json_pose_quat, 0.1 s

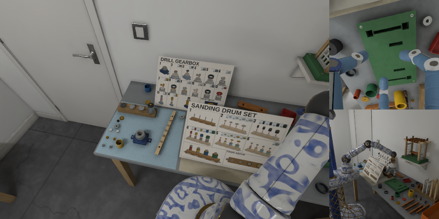R 500 -383 155, 0 0 -100, 74 -67 0, 62, tips 0 -39 147, 34 19 147, -34 19 147. Base. Camera 14 166 780, 61 13 -78, 20 -98 0
{"arm": {"position": [0.500, -0.383, 0.155], "rotation": [0.000, -0.914, -0.405, 0.002], "gripper": 0.062, "thumb": [0.000, -0.039, 0.147], "index": [0.034, 0.019, 0.147], "middle": [-0.034, 0.019, 0.147]}, "base": [0.000, 0.000, 0.000]}

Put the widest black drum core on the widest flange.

{"arm": {"position": [0.452, -0.396, 0.150], "rotation": [0.000, -0.931, -0.365, 0.002], "thumb": [0.000, -0.038, 0.146]}}
